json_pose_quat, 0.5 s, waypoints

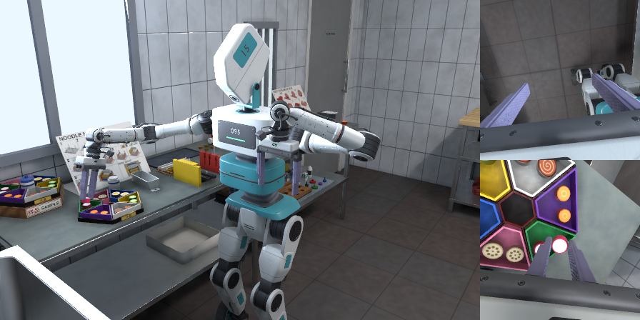R 582 -454 943, 33 10 -94, 90 26 34, 33. L 300 319 1106, 0 0 -100, 0 -100 0, 128. Base. Camera 1336 1031 1626, -72 -61 -32, -65 76 0
{"right": {"position": [0.582, -0.454, 0.943], "rotation": [0.103, 0.592, 0.787, 0.139], "gripper": 0.033}, "left": {"position": [0.300, 0.319, 1.106], "rotation": [0.000, -1.000, 0.000, 0.000], "gripper": 0.128}, "base": [0.000, 0.000, 0.000]}

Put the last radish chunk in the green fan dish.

{"right": {"position": [0.582, -0.455, 0.905], "rotation": [0.104, 0.596, 0.784, 0.138], "gripper": 0.032}}
